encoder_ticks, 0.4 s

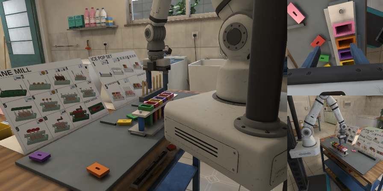R joints -1 26 129 -2 25 71, 464 8 959, 1 -1 -100, -93 -37 0, 69. Torso joints 589. Base. Camera -287 516 1171, 83 -49 -26, -52 -86 -5
2031,2347,3510,2030,2329,2856,69,589,0,0,2048

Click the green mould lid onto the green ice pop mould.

1900,2408,3450,2048,2331,3079,69,589,0,0,2048
